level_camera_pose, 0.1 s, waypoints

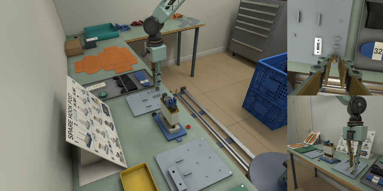R 31 582 882, 0 100 0, -35 0 94, 19. Base. Camera 647, -5 61 79, 100 8 0
R508645471500600500465500594019 B500500500

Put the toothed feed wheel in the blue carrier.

R508651470500600500465500594019
